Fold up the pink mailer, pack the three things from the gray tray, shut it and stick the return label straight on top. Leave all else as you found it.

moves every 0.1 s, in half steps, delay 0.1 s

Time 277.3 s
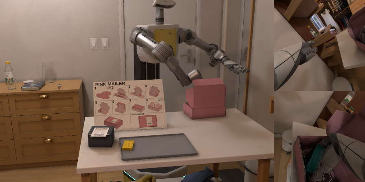C514 R619647704500600500585500447104t508483630i525605637m507602636r489602632e536550672 L675610758517593467458538583040t530396601i529345604m504335611r481344605e664573884

R498514501t496517502
R497504502t496517502
Rt496517502
Rt496517502
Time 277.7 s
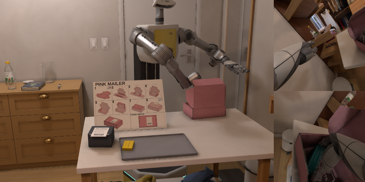C514 R619650704500600500585500447104t508483630i525605637m507602636r489602632e536553673 L675610758517593467458538583040t530396601i529345604m504335611r481344605e664573884

Rt496512502i500495501m500485499
Rt499504501i500499501m500495500r500499500
Rt500499500i500501500m500501500r500501500
hold
R498496501t500500499i500501500r500501500
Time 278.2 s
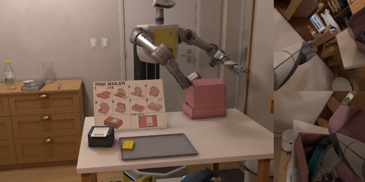C514 R619650704500600500585500447104t508482630i525606637m507604636r489604632e536553673 L675610758517593467458538583040t530396601i529345604m504335611r481344605e664573884

R498484501t500499499i500501500m500500501e507486500
R498468501t500497497i500504498m500502500r500503500e504472495
R497448502i500504498m500503500r500503500e502458492
R496434505t500500499i500505498m500505499r500505500e502452492
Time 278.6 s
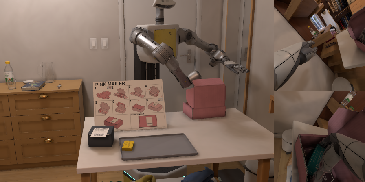C514 R619646705500600500585500447104t507479628i525609636m507605636r489606632e536549672 L675610758517593467458538583040t530396601i529345604m504335611r481344605e664573884

R495430511t500503501i500505498m500508498r500508499e505446494
R494432519t501505503i500504499m500509497r500510497
R489438534500502500500t501505503i500503499
R485444549500506500500t500504502i500502499
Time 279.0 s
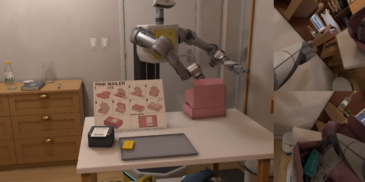C514 R619634707501600500585499447104t508481628i525614634m507613635r489614631e536541670 L675610758517593467458538583040t530396601i529345604m504335611r481344605e664573884

R480450560501510502500m500502499e530476511
R480454555501512502500e533474513
R486470536498508501500e524486510
Ri500501500e511498505
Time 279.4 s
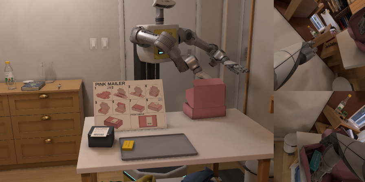C514 R616623717501600500581500442104t508485630i525616633m507617633r489618629e540535672 L675610758517593467458538583040t530396601i529345604m504335611r481344605e664573884

hold
hold
R488470518500510500500t500501501i500497501m500498501r500499501
R480438535500520500500t500502501m500499500r500498501e521466510 Le502502499
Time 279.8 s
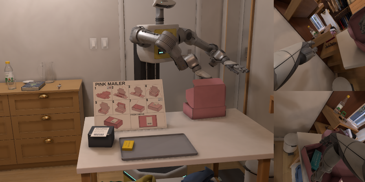C514 R615622719500600499580500441104t508485630i525617633m507618633r489618629e542535672 L675610758517593467458537583040t530396601i529345604m504335611r481344605e664573884

R480418538500522500500t500509502i500494502m500498500e526450514
R485414527500520500500t500502501i500499500m500498501e522442514
R490408514500518500500t500506502i500497501e512432511
R492408498499520503500t499512502i500494502m500496501e503428508
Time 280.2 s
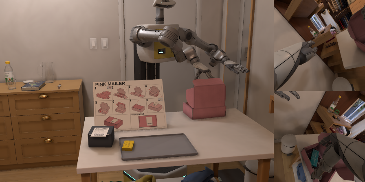C514 R612608725501600500571499430104t509490632i525612634m507615633r489616630e545526674 L675610758517593466458538583040t530396601i529345604m504335611r481344605e664573884

R490414468499524503500t500498500i500502500m500500501e483432500
R487428439500530500500e458440488
R481446411500532500500
R478462397500534500500
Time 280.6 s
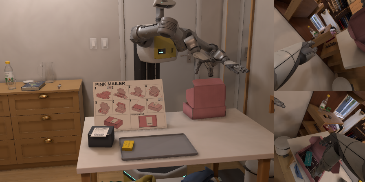C514 R610591719500600500558500419104t509490633i525613634m507614635r489616630e542513674 L675610758517593466458538583040t530396601i529345604m504335611r481344605e664573884

R476476390498534501500
R477486389498534501500
R477496389498534501500e451496485
R475502389500534500500e452500487
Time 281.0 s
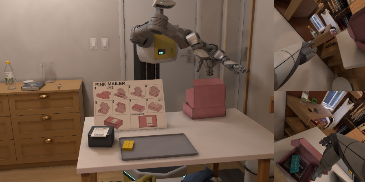C514 R606586697500600500537500407104t508488632i525614634m507615635r489616630e528509669 L675610758517593466458538583040t530396601i529345604m504335611r481344605e664573884

R467506389499532498500e453504488
R461510391497530499500
R453514396497524499500
R447520401498518501500
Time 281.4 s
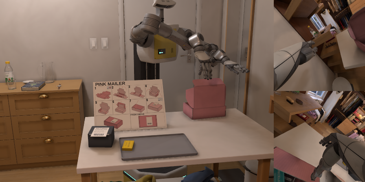C514 R600587671500600500513500401104t508488632i525614634m507615635r489616630e515510666 L675610758517593466458538583040t530396601i529345604m504335611r481344605e664573884

R440522405497514499500e437518490
R436526406499512498500e438512494
R434526407499512498500
R434526407500512500500
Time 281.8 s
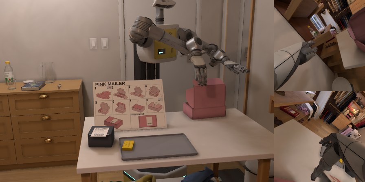C514 R588593651500600500503500400104t508488632i525614634m507615635r489616630e501513664 L675610758517593466458538583040t530396601i529345604m504335611r481344605e664573884

R434526407498512501500
R433528410497512499500e451516500
R430528415499510498500e455514502
R423528419499508498500e449514503
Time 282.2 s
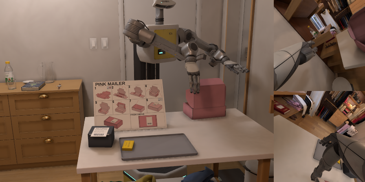C514 R577598634499600500495500400104t508488632i525614634m507615635r489616630e493516664 L675610758517593466458538583040t530396601i529345604m504335611r481344605e664573884

R416528427497508499500e447518505
R410530433e448518506
R406530441e444516510
R402530446500502500500e443510512
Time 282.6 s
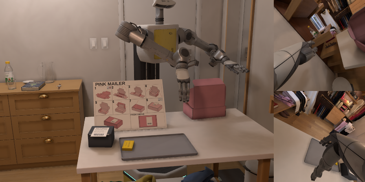C514 R561604618500600500490500400104t508488632i525614634m507615635r489616630e482519665 L675610758517593467458538583040t530396601i529345604m504335611r481344605e664573884

R400532450e444510514
R401530451e445510516
R400532453e450516515
R400530453e457510515
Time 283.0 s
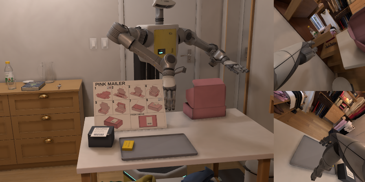C514 R541611607499600500490500401104t508488632i525614634m507615635r489616630e470521668 L675610758517593466458538583040t530396601i529345604m504335611r481344605e664573884

R400530453
R400530453
R400532453
R400532453
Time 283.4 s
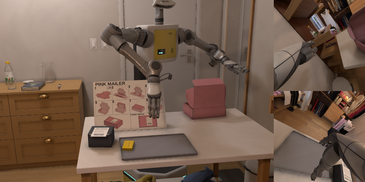C514 R520618597499600501490500401104t508488632i525614634m507615635r489616630e461523671 L675610758517593467458538583040t530396601i529345604m504335611r481344605e664573884

R405538456e486522505
R410544460e496522501
R420552468
R429554474
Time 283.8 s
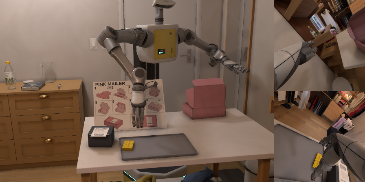C514 R498627586500600501490501401104t508488632i525614634m507615635r489616630e458529672 L675610758517593467458538583040t530396601i529345604m504335611r481344605e664573884

R442550479
R457540486
R475522493
hold
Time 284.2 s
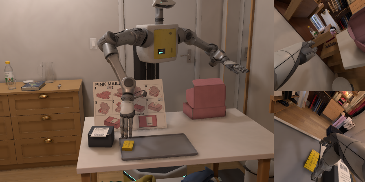C514 R488637581500600501490501401104t508488632i525614634m507615635r489616630e458534672 L675610758517593467458538583040t530396601i529345604m504335611r481344605e664573884

hold
hold
R499498503
hold
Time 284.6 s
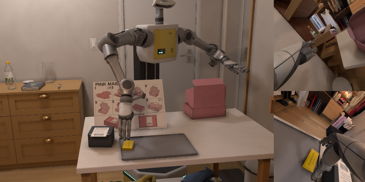C514 R487638581500600500489500401104t508488632i525614634m507615635r489616630e458536672 L675610758517593467458538583040t530396601i529345604m504335611r481344605e664573884

R501498504
hold
hold
hold
R499524503
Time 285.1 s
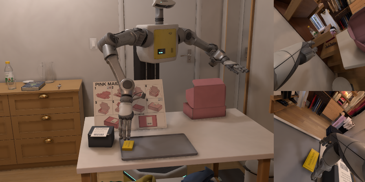C514 R487638581500600500489500401104t508488632i525614634m507615635r489616630e457536672 L675610758517593467458538583040t530396601i529345604m504335611r481344605e664573884

R499548503
R501560504
R501552502
R499544503
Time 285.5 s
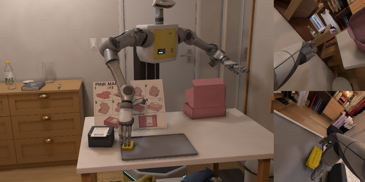C514 R487647581500600500489500401104t508488632i525614634m507615635r489616630e460542672 L675610758517593467458537583040t530396601i529345604m504335611r481344605e664573884

R499534503
R499520503
hold
Rr500499501
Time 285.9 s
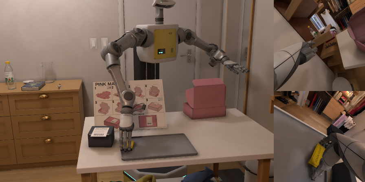C514 R487653581499600499489499401104t508488632i525614634m507615635r489616629e462548672 L675610758517593466458538583040t530396601i529345604m504335611r481344605e664573884

Rr499498501
R499504503t500503501i500498501m500497501r499499501
Rt501506501i500495501m500494500r500496502
Rt501506501i500494501r500495501
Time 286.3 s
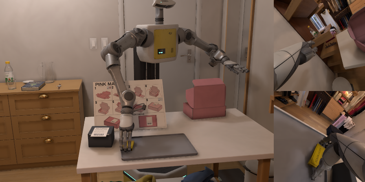C514 R487653581499600499489498401104t509490633i525612635m507612635r489616630e461549672 L675610758517593467458538583040t530396601i529345604m504335611r481344605e664573884

Rm500495500r500495501
Rt500499500i500496500m500494500r500495501
Rt500502500i500494500m500494500r500497501
Rt501506500i500494500m500495500
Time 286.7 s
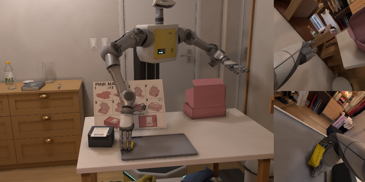C514 R487653581499600498489498401096t509493633i525606635m507605635r489615630e461549672 L675610758517593467458538583040t530396601i529345604m504335611r481344605e664573884

Rt501506500i500495500m500494500
Rt501505500i500494500m500495500
Rt500502500i500499500m500499500r500496501
Rt500511501i500496500m500499500r500492502
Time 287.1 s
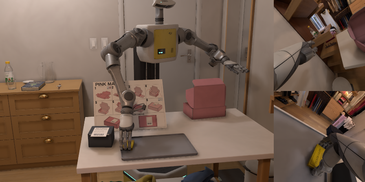C514 R487653581499600499489498401087t510498633i525600635m507601635r489615630e461549672 L675610758517593467458538583040t530396601i529345604m504335611r481344605e664573884

Rt501520501i500491501m500496500r500489502
Rt501525501i499487501m499493500r499485502
Rt501524500r499482501
Rt501524500i499484501m499490500r500482501
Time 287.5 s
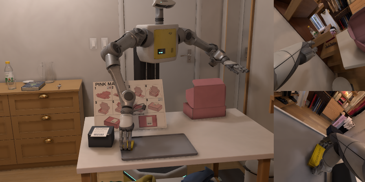C514 R487653581499600498490498401084t510501634i525601635m507602635r489611630e461549672 L675610758517593467458538583040t530396601i529345604m504335611r481344605e664573884

Rt501524500m500490500r500488501
Rt500524500i499483501m500489500r500494501
R500504507t500524500r500496501
R500494507t500524500e505488494
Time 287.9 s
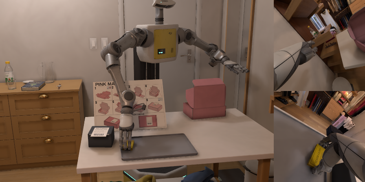C514 R487653581499600498490498401083t510501634i525600636m507601635r489603630e461549672 L675610758517593467458538583040t530396601i529345604m504335611r481344605e664573884

R501480504t500524500m500491500e502474496
R499464503t500524500i499486501m500492500r500492501e496466498
R499452503t500525500r500496501e492464498
R499452506t500525499i499486500e491462501
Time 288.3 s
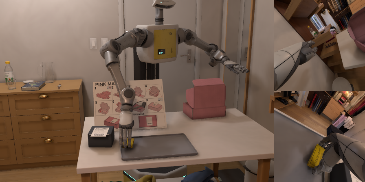C514 R487648581499600500489499401084t510500634i525600636m507600636r489600631e461545672 L675610758517593467458537583040t530396601i529345604m504335611r481344605e664573884

R499454503t500525500e494468499
R499470503t500525500r500498500e501478497
Rt500525500
Rt500525500
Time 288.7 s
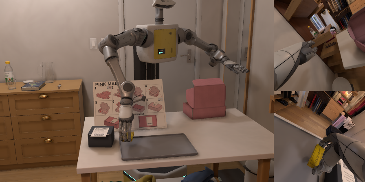C514 R487641582500600500489500401084t510500634i525599635m507600636r489601631e459538672 L675610758517593467458538583040t530396601i529345604m504335611r481344605e664573884

Rt500525500
R505494504t500525500r500497500
R530484516t500525500
R561472529t500525500
